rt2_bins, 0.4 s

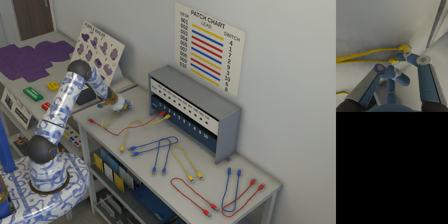R 591 385 12, 55 34 -76, 64 41 65, 29, tips 0 28 102, 19 8 142, -19 7 141. Base. Camera -157 -1238 1291, 43 68 -59, 85 -53 0

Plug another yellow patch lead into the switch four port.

0 128 128 128 128 128 128 200 128 128 126 126 129 130 131 129 131 128 128 128
